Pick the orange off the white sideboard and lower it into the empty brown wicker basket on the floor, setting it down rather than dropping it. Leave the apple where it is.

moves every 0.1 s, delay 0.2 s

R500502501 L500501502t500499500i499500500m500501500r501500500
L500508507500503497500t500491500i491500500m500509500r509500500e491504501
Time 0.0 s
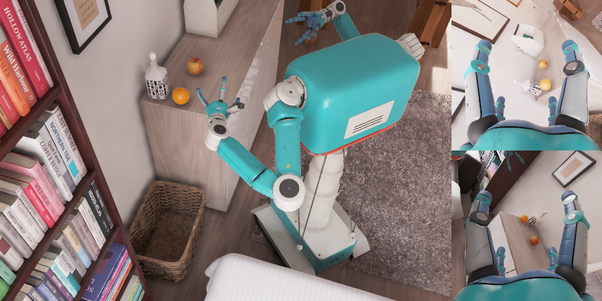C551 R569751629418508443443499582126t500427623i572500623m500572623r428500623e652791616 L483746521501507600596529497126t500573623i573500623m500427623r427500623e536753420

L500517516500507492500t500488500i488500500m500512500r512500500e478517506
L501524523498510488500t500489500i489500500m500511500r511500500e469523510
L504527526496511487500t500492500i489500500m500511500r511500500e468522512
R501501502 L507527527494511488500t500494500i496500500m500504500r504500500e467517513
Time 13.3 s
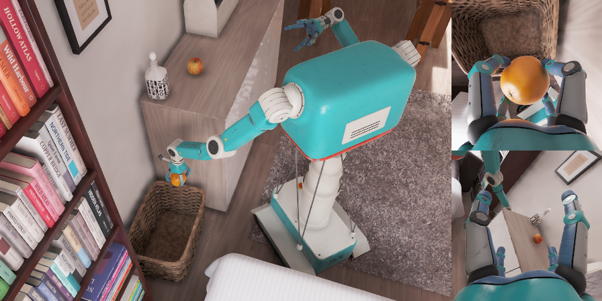C551 R569761630418508443443499582126t500427623i572500623m500572623r428500623e654801617 L432898542493600500460498592068t500539623i541500623m500457623r460500623e485806510

R500522502e500518505 L499523501e501523495
R500520501e500517506 L498521501e501523493
R501521501e500517506 L499522501e501523493
R501522502e500517506 L499522501e502523494
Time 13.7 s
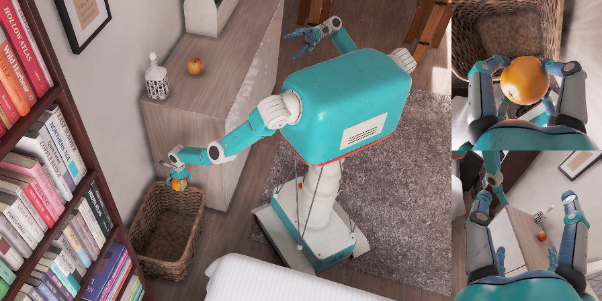C551 R569770630418507443443499582126t500427623i572500623m500572623r428500623e655810617 L432907542493600500460498592068t500539623i541500623m500457623r460500623e486815511

R500521502e500517506 L499521501e502523493
R500521501e500517506 L499522501e501523494
R500521501e500518506 L499522500e502523493
R500521501e499517506 L499520501e502523493
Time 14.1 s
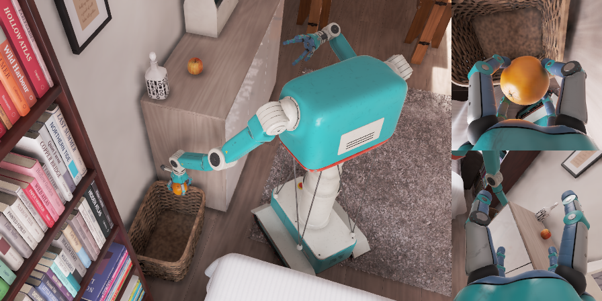C551 R569780630418507443443499582126t500427623i572500623m500572623r428500623e656819618 L432917542493600500460498592068t500539623i541500623m500457623r460500623e486824511

R500520501e499517506 L499520501499500500500e502522493
R500520501e500517507 L498521501e501523494
R501522502e500518507 L498522501e502524494
R501523502e500519506 L499522501e502524494
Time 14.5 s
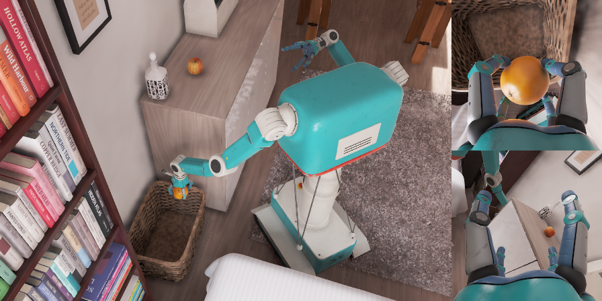C551 R569789630418507443443499582126t500427623i572500623m500572623r428500623e656828619 L432925542493600499460498592068t500539623i541500623m500457623r460500623e487834510

R500522501e500518506 L499522501e502524493
R500521501e499518507 L499521500e502524493
R500521501e499518507 L499521500e503524493
R500523501e500519506 L499523501e502523495
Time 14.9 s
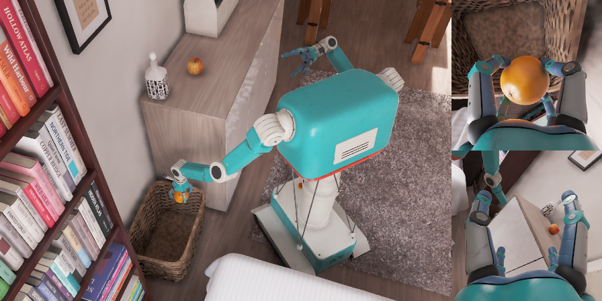C551 R569798630418507444443499582126t500427623i572500623m500572623r428500623e657838621 L432934542493600499460498592068t500539623i541500623m500457623r460500623e487844510

R500523501e500519506 L499523501e502523495
R501521501e500518507 L499521501e502523494
R501521501e500518508 L499521500e502523494
R500521501e499518508 L500521500e503524494
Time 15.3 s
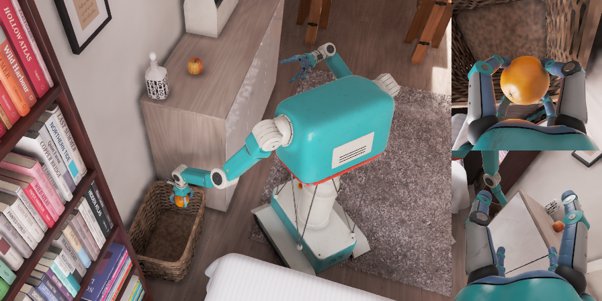C551 R569806630418507444443499582126t500427623i572500623m500572623r428500623e657847622 L432942542493600499460498592068t500539623i541500623m500457623r460500623e488854510

R500521501499500500500e499518508 L499520501e503524494
R500522501e500519507 L499522500e502523495
R500521501e499518508 L500522501e502523495
R500522501e499518508 L500522501e502523496
